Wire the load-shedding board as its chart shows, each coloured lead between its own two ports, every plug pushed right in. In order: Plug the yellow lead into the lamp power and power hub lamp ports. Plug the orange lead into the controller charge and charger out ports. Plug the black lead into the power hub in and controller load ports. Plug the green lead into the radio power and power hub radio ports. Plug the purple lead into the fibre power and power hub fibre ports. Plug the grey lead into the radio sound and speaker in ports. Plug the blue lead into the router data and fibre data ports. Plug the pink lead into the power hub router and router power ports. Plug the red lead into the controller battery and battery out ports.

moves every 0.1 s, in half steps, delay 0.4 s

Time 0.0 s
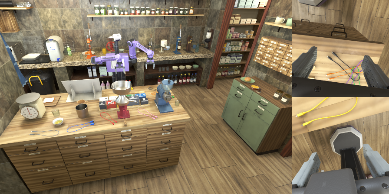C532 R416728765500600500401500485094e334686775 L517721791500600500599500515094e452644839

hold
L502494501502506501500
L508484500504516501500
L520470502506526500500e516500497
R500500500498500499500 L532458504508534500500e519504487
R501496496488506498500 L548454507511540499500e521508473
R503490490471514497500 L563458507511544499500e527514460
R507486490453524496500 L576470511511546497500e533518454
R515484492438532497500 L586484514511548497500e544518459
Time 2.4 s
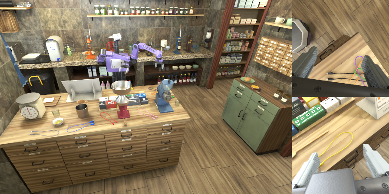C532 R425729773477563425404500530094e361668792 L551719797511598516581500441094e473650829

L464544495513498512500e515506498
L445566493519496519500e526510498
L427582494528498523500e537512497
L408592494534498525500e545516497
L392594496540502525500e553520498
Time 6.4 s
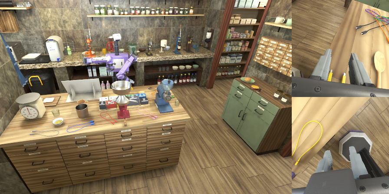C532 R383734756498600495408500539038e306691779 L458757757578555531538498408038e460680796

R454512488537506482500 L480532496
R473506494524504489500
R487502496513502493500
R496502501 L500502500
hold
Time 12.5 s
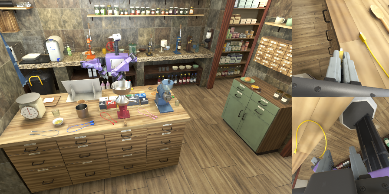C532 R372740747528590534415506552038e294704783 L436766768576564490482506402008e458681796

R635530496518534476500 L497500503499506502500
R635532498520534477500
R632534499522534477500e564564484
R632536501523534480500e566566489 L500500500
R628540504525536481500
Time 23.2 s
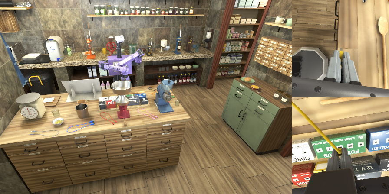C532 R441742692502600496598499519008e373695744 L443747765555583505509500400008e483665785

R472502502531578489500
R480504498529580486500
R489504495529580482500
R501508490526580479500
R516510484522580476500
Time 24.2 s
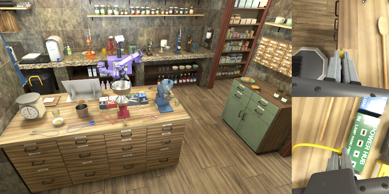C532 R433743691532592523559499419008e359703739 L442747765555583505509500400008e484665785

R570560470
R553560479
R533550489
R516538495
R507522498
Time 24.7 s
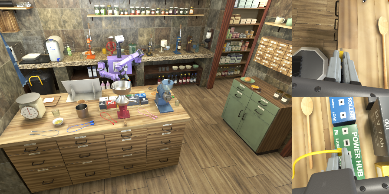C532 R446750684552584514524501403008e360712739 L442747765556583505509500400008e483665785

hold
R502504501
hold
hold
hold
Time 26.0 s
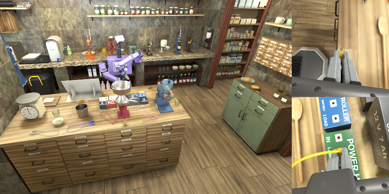C532 R452759682553584512522500402008e370716741 L442747765555583505509500400008e483665785

R500512500
R500512500
R500514500
R500516500
R500518500
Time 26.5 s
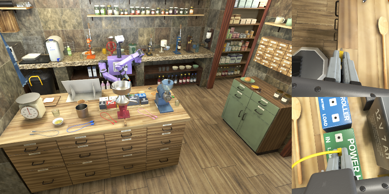C532 R452761682553584512521500402008e369717741 L442747765555583505509500400008e483665785

R500522500
R500524500
R500528500
R500526500
R500526500
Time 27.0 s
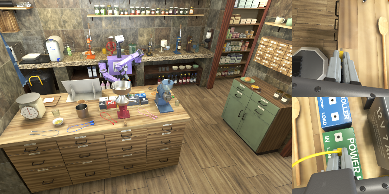C532 R452763682554584511521500402008e369718741 L442747766555583505509500400008e484665785

hold
R501502498501500503500
hold
hold
hold
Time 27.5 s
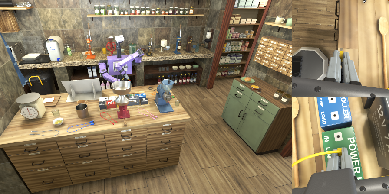C532 R452764682555583511521499402008e369719741 L442747766556583505509500400008e483665785

hold
hold
R500504500499500502519
hold
hold
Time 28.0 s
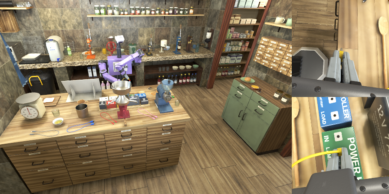C532 R452764682554583512521500402008e369719741 L442748766555583505509500400008e484665786

hold
R499496502 L504496499
R496492501 L516488497499498504500
R492488500 L527480494500498506500
R490486497 L535476494500496508500
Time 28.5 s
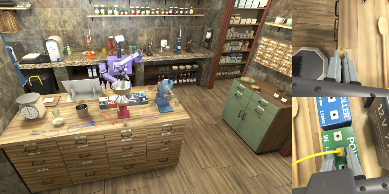C532 R452765682554584511521500402027e369719741 L442747765555583505509500400008e484665786

R482476497 L549468490500496508500
R466458494 L573456481499494510500e586500546
R453430496 L597446472498494512500e607508561
R445402502499498502500 L616442463498492514500e615520569
R454384521499494504500 L627448456498492514500
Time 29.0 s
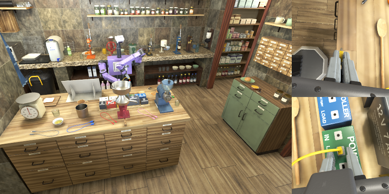C532 R451763682553584511521500402027e368718741 L446745765553585506510500401008e489664788

R473380552500492506500 L633456449498492514500
R491384581500490508500 L635468444497494516500
R504394602499488510500 L635478437497494516500e578556545
R510404614499486510500 L632492432497492516500e568562532
R512414621499486510500 L630506425495492515500e555566517
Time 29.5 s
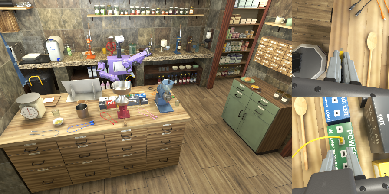C532 R443751681553584511521499402027e358712738 L462736760545589507514500401008e509666799

R514424624499486510500 L620522424495492515500
R511436619499486510500 L605538424495492517500
R510450608499488510500 L584548432495492517500
R507464590497488510500 L563552440493492517500
R506476567498490508500 L543546455494492513500
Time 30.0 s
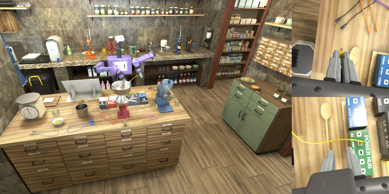C532 R443727701547587514529499404027e350702738 L492731746533594507520501402008e524677808

R505486539 L523530472
R502494520
hold
hold
hold
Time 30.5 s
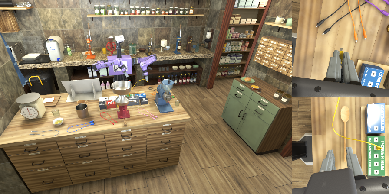C532 R445717721540591515537499407027e348695740 L508740733521598506526501403008e529687807

R500500500
hold
B500500499
B500500492
B500500479
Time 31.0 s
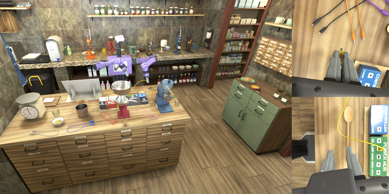C532 R445716724539591516538500408027e349694740 L510741731519598505527500404008e529689806

B500500464
R494500498 L494500498 B500500451
B500500440
L494498498500502500500 B500500432
R496500501 B500500428
L498498499 B500500427
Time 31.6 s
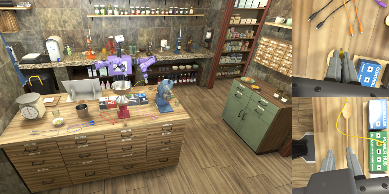C532 R439716722539591514533500406027e343694743 L504741725519598504521500402008e527689799

B500500429
B500500434
B500500442
B500500453
R504498501 L504500501 B500500466
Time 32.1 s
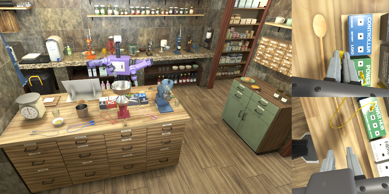C532 R407717717542591503508500400027e320695762 L471741704520598499495500400008e513689770

B500500481
R506500500 L506500502499498502500
R506500500 L506500502
R504500499
hold
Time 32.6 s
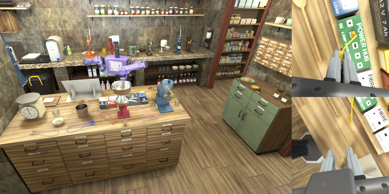C532 R382717719542591495488500401027e306695780 L442741693520598495476500403008e496689749

hold
hold
L500500500
hold
hold
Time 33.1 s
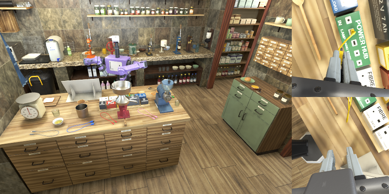C532 R382717719541591495487500401027e306694781 L441741693519598495475500403008e496689749

hold
hold
hold
L515486507502494513500
L532474510502490526500
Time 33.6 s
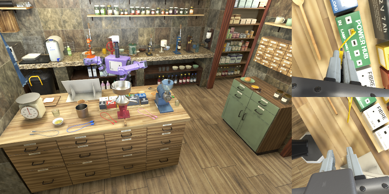C532 R382717719541591495487500401027e306694781 L441741693519598495475500403008e496689749

L557460505503484543500
L573456495505478552500
L567458466505474558500
L549470438504472560500
L518486407504470556500
L493502389501470551500
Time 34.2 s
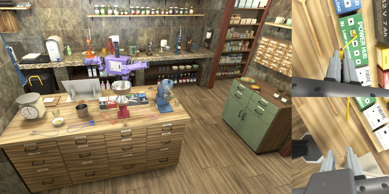C532 R381717719542591495487500401027e306694781 L447737694504600497481498402008e502691753

L471516378499472544500e454516452
L455528375498472539500
L440540377498474533500
L429548384498476527500
L431548405497482518500
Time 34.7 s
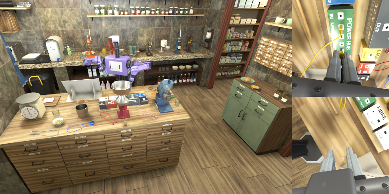C532 R382717719541591494487500401027e306694781 L453733679466594498502498400008e508696756

L439544428497488510500
L446540445498492506500
L452536453499494504500
L461536465
L468534475
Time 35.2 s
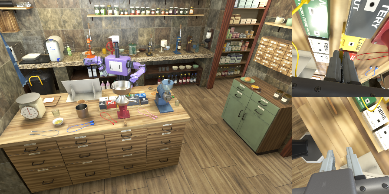C532 R381717719541591494487500401027e306694781 L442741656448585491518500402008e492699743

L476532484
L481530488
L484528491
L489528495
L493520496
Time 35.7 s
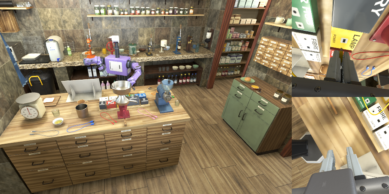C532 R381717719541591495487500401027e306694781 L434749648447584489521500402008e479704737

hold
hold
hold
hold
hold
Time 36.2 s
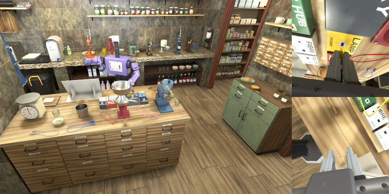C532 R381717719541591495487500401027e306694781 L431754647447584489521500402008e474707736

hold
L500500500
L500504500
L502506501
L502508501
L503508499
L500510500
L500510500
L500512500
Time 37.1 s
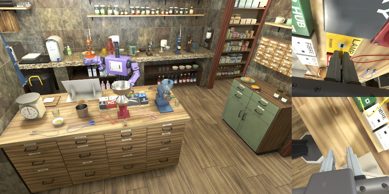C532 R381716719541591495487500401027e306695781 L431755646447584489521500402008e474707735

L500514500
L500514500
L500516500
L500518500
L500522500
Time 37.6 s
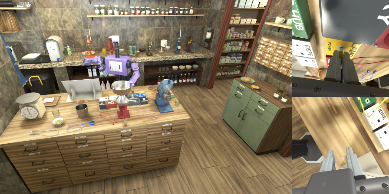C532 R381717719541591495487500401027e306694781 L431757646447584489521500402008e474708735

L500526500
L500528500501500498500
L500530500
L500526500
hold
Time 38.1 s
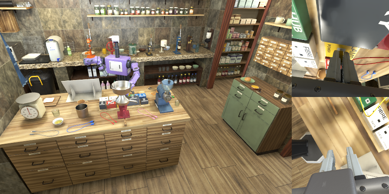C532 R381716720541591494487500401027e306694781 L431758646446583488521500402008e474709735

L499504496503500499500
L501504498
hold
hold
hold
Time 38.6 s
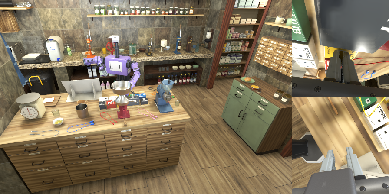C532 R381716720541591494487500401027e306695781 L431759646445583487522499402008e475710736

hold
hold
hold
hold
L501500498
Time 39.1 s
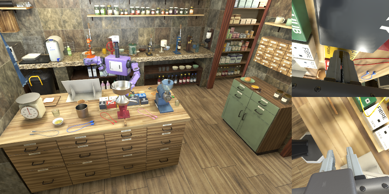C532 R381716719541591494487500401027e306695781 L431759646446583488522500402008e475709736

hold
hold
hold
L500500500500500500500
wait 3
L500500500500500500519
hold
hold
L500500500
hold
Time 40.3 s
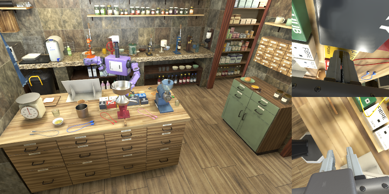C532 R381716719541591495487500401027e306694781 L431759646446583488522500402008e475709736

L504498501501500498500
L507494504
L511490504
L513486504
L517480505
L523472507
L527466506
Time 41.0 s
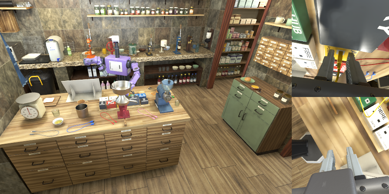C532 R381717719541591495487500401027e306694781 L432759646446584488522500402027e475709736

L533460508
L550440514501500498500
L571416522501500496500
L583402530503498490500
L587396538504496480511
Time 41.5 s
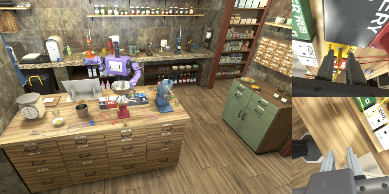C532 R381717719541591495487500401027e306694781 L436754648447584488522500402027e478706737

L583400543507494471500
L577406547509490463500
L567422546513488458500
L555438544514488454500e496456513
L537462537515488452500
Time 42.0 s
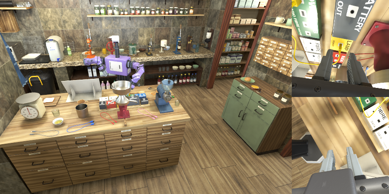C532 R382717719541591495487500401027e306695781 L449739652451586488523500403032e487698741

L521480527514488456500
L510492516510492468500
hold
hold
hold
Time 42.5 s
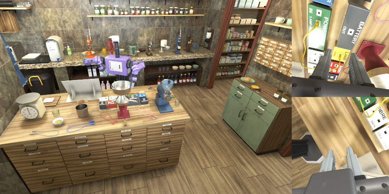C532 R382716719541591495487500401027e306694781 L463723661480598493531500405038e489688745

hold
hold
B498500499
B494500496
B488500492
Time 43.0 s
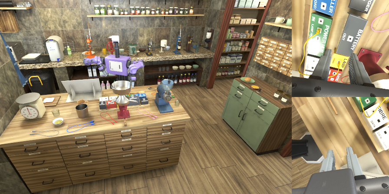C532 R382717719541591495487500401027e306694781 L463723662491600496533500406038e486686745

B481500488
B474500485
B467501481
B461501477
R499498504 L497498503 B456501474
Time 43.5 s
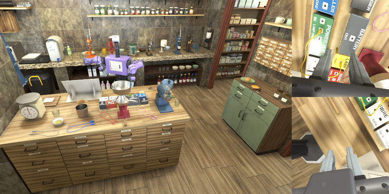C532 R381717721541591494486500401027e306694784 L462723664491600497532500405038e485686746

B451501472
B446502468
B441502466
B437502464
B434502463
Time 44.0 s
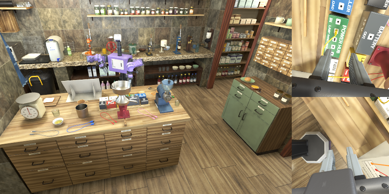C532 R378717741541591491479500402027e308694810 L455723678491600497525500403038e484686758

B431503460
B429503459
R499500502 B428503459
B427503459
B427503458
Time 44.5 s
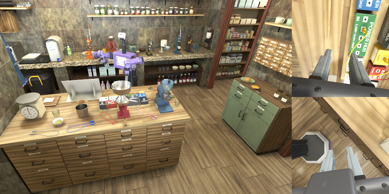C532 R377716780539591485465500406027e316694853 L443723706490600499511500401038e484686778

B427503459
B428503459
B430503460
B433503462
B435502464
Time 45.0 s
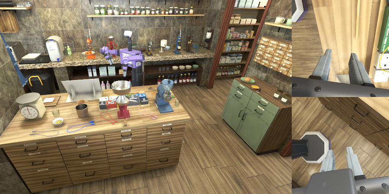C532 R381717822536591479450500413027e333695903 L435723738490600500495500400038e487686803

B438502466
B442502467
R501500498 B447502469
B453502472
B458501476
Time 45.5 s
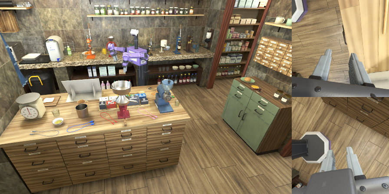C532 R391716857533591474439500421027e357695948 L433723766490600501481500402038e494686826

B463501480
L501502496 B469501483
R501500496 B476501486
L499502497 B483501491
B489500494
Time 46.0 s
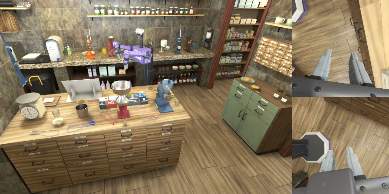C532 R404716886530591470430500429027e379694979 L435723791491600502470500405038e501686842

hold
B502500502
B507500508
B511501515
B516501522
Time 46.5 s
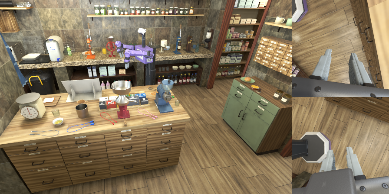C532 R409716895528591469427500431027e390694991 L437723799491600503466500406038e506686848

L503500497 B520501529
B524501535
B529501542
R501500498 L501500498500498500500 B533502548
L501502498 B536502554
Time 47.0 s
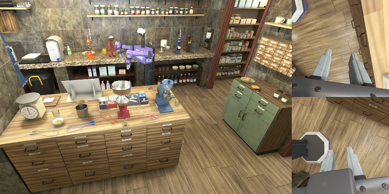C532 R410716886530591471432500427027e385694982 L443723792491600502472499404038e509686846

B539502559
R503500497 B542503564
B545503571
L503500499 B547503573
B549504576
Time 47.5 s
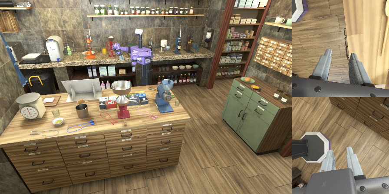C532 R414716859535591477446500416027e373694951 L464723773490600500491500400038e518686839

B551504580
L504500499 B552504581
B552504582
R502500501 B553505584
B553505584
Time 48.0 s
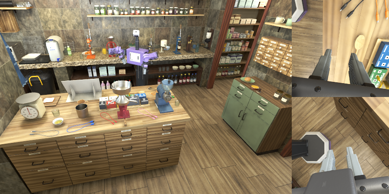C532 R430717822540591488472500404027e366694901 L503723753491600498519499402038e536686831

B553505582
B552505580
B551504578
B549504574
B547504572
